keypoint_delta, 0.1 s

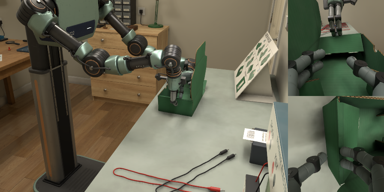R 145 522 1144, 17 91 38, 32 -42 85, 22, tips 0 -25 146, 12 15 141, -12 15 142. L 198 527 1308, -26 10 -96, -94 18 27, 38, tips 0 27 145, 12 -26 146, -12 -30 147. Base. Camera 601, 0 41 91, 100 0 0

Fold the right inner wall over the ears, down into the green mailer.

R504532517489504480487516476t500507498i500504504m500504504 L501508500503496500495501502t500499500i500500500m500504500 B500500500
